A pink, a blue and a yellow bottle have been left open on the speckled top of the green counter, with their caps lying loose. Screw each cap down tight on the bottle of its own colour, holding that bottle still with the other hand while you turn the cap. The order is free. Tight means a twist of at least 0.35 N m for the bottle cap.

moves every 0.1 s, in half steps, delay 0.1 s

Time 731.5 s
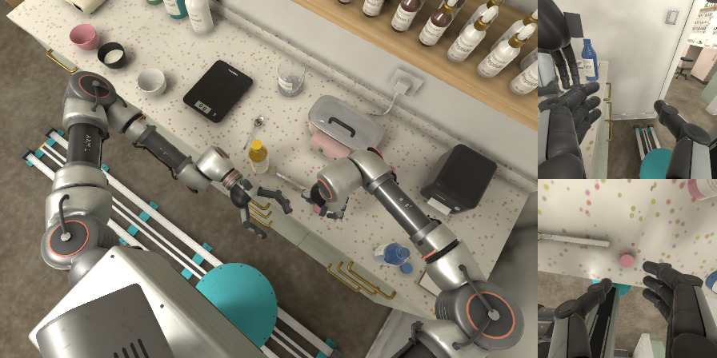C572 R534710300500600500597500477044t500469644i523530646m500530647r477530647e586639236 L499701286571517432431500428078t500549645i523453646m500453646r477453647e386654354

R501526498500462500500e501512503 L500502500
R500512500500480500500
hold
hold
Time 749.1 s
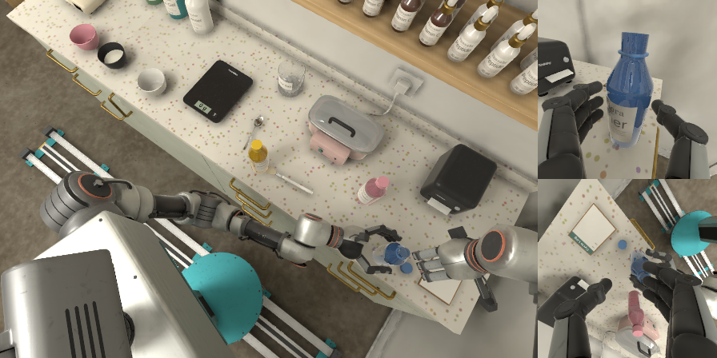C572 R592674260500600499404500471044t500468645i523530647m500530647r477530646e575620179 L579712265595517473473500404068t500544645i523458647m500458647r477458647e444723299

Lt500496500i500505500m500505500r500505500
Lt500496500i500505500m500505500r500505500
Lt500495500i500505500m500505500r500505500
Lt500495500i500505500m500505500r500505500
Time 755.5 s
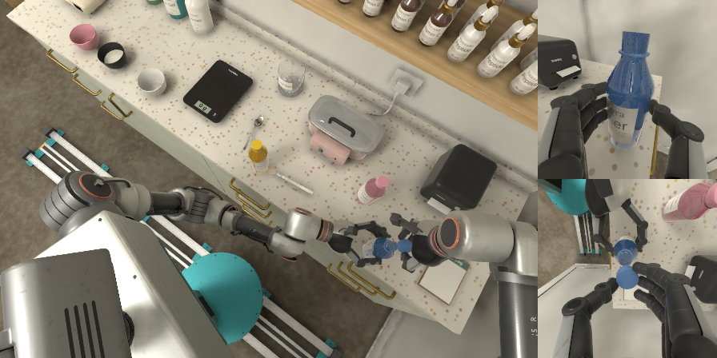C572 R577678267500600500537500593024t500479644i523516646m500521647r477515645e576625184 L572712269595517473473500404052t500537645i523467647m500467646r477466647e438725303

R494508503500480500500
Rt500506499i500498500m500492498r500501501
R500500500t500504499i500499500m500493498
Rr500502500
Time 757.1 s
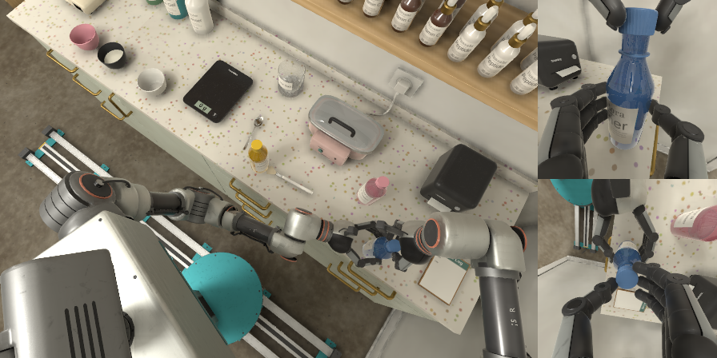C572 R576687268499600500532500595025t500478645i523516647m500520647r477517646e577630185 L572712269595517473473500404052t500537645i523467647m500467646r477466647e438725303

R502516501
R500510500500510500500
R499506497500522500500t500505498m500495499
R499506497500544500500t500506498i500498499r500499500
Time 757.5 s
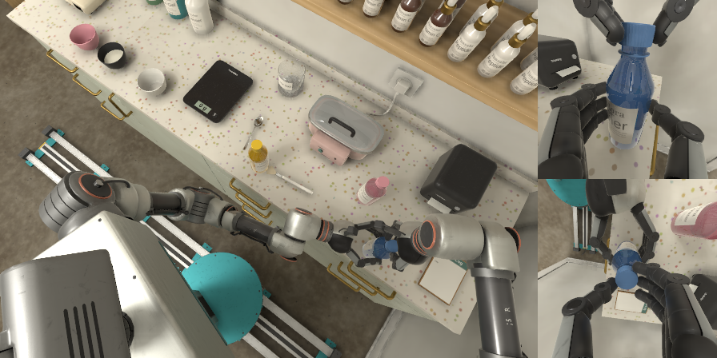C572 R576688268500600500540500592024t500478645i523516646m500520647r477517646e577631184 L572712269595517473473500404052t500537645i523467647m500467646r477466647e438725303

R498504496500568500500t500507498m500494499
R496504495499588502500t500508498i500498499r500498500e499492497
R496504495499600502500m500493498
R495504497500604500500
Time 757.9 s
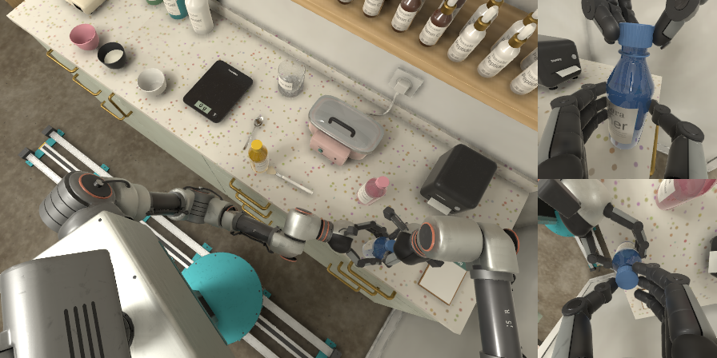C572 R575688267500600500586500551024t500479645i523516646m500520647r477516646e577629184 L572712269595517473473500404052t500537645i523467647m500467646r477466647e438725303

R494504499500604500500t500507498
R496504500500604500500
R495504501500604500500t500506498e498488503
R494502503500604500500r500501500
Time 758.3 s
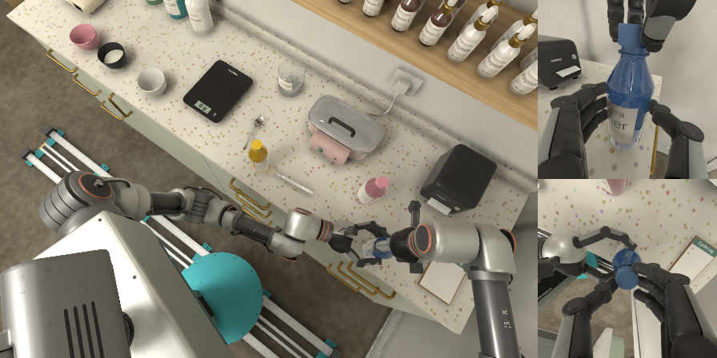C572 R573689267500600500597500474024t500479645i523516646m500520647r477515646e577628184 L572712269595517473473500404052t500537645i523467647m500467646r477466647e438725303

R494502503499604502500
R497504505499604502500m500493499
R497502505500604500500t500509497i500497499m500492498r500499499
R498502508500602500500t500516494i500492498m500488497r500494498
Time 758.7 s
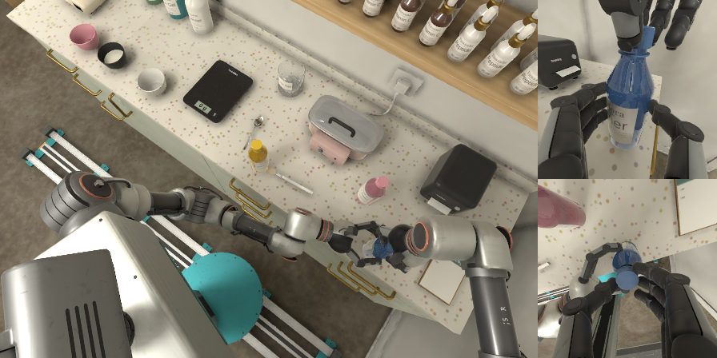C572 R572688268500600500548500412024t500479644i523516646m500521647r477516646e577627185 L572712269595517473473500404052t500537645i523467647m500467646r477466647e438725303

R499502509500602500500t500524489i500488495m500483494r500490496e498490511
R501502510500604500500t500524489m500482494e498488511
R503502511500604500500i500487495m500481494e498492511
R504500509500602500500e498494511
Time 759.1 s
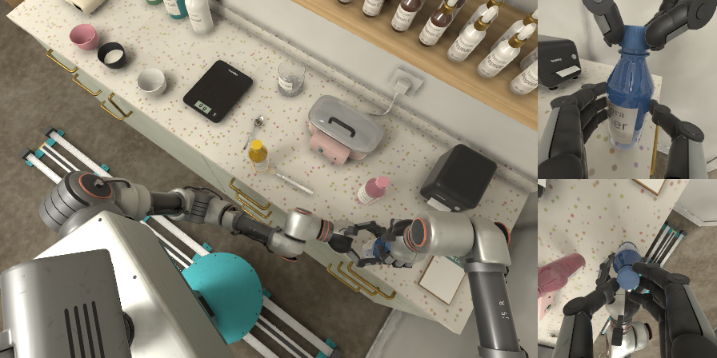C572 R572689270500600499462499408022t500482644i523516646m500522647r477507642e576625187 L572712269595517473473500404052t500537645i523467647m500467646r477466647e438725303

R508500507500602500500t500522490i500486495m500480493r500499500e499494506
R509500505501602498500e499494502
R508500502501602498500e499496497
R508500502503602499500e498492499
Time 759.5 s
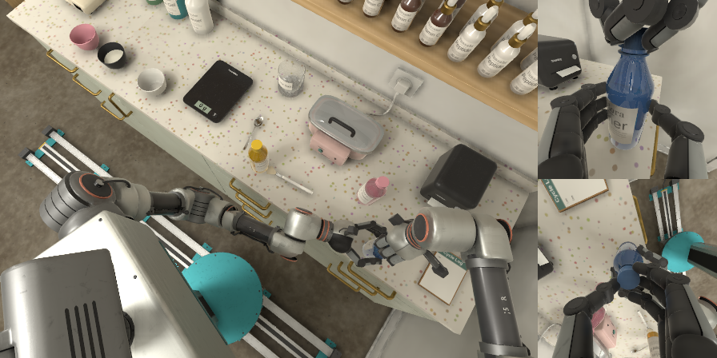C572 R574689270500600499412500453022t500482644i523516646m500522647r477506642e576624188 L572712269595517473473500404052t500537645i523467647m500467646r477466647e438725303

R509500501503602499500
R508500498501596498500
R508500498500588500500
R506500497500580500500
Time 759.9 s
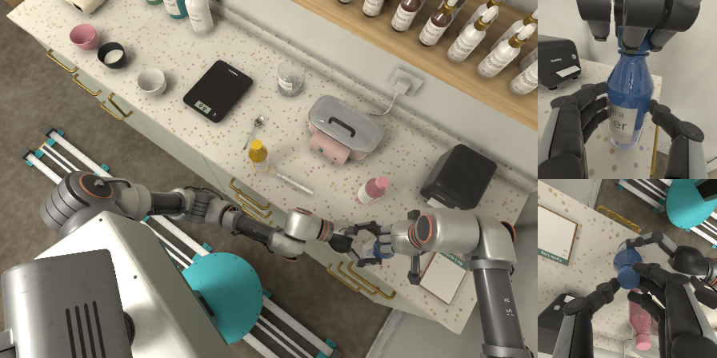C572 R575689270499600500403499525022t500482644i523516646m500522647r477506642e576623188 L572712269595517473473500404052t500536645i523467647m500466647r477466647e438725303

R505500496501574498500 L498500499500500500500
R505498496501566498500 Lt500474493i500517495m500518496r500517496
R505498496500558500500e498488499
R504498498500550500500m500478492
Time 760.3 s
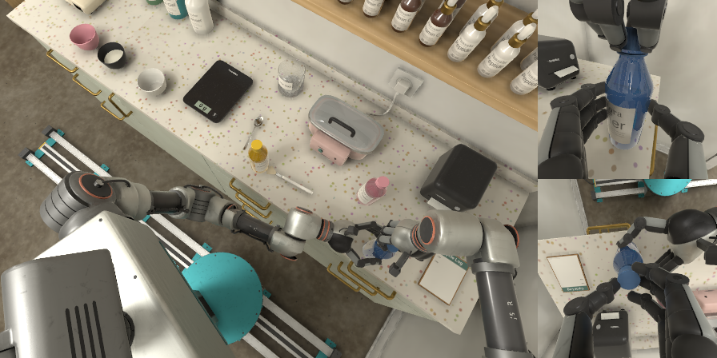C572 R576689269499600500426499568022t500482644i523515646m500522647r477506642e576622187 L572712269594517472471500404052t500536644i523466647m500466647r477465647e438724305

R501498498499540497500
R501500498499524497500
hold
Rt500521491i500490496m500476492
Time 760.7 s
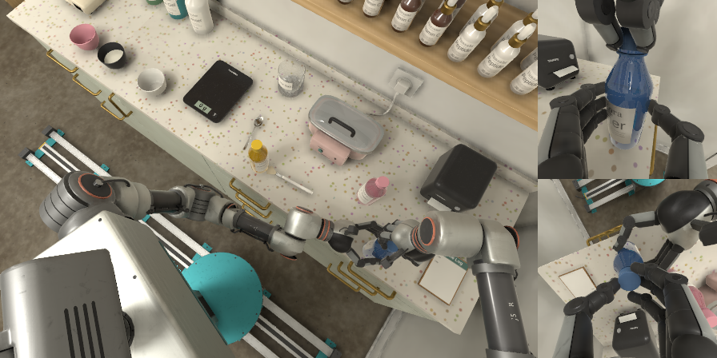C572 R576689269499600500439500580023t500482644i523513646m500523647r477506642e575621186 L572712269594517471471499404052t500536644i523466647m500466647r477465647e438724305

hold
Rt500516493i500493497m500482494
R503498502501494498500t500505498i500497499m500493498
R502498504501486498500t500499500i500501500m500501500r500501500 Lt500481496i500514497m500514497r500513497
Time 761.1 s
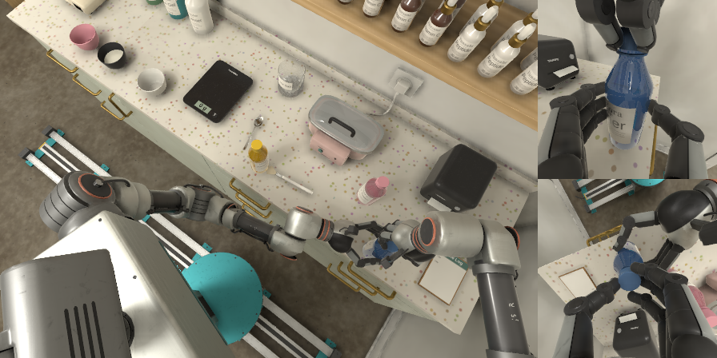C572 R576689269500600501436499577025t500481644i523513646m500524647r477506642e575621186 L572712269594517472471499404052t500536644i523466647m500466647r477466647e438724305

R501500503498490499500t500499500i500502500r500502500 Lt500493499i500505499m500505499r500504499
Rt500499500i500503500m500501500r500503500 Lt500501500i500499500m500499500r500499500
Rt500498499i500503500m500502499r500503500 Lt500501500i500499500m500499500r500499500
Rt500494500i500509501m500505500r500509502 L500502500t500502500i500499500m500498500r500498500
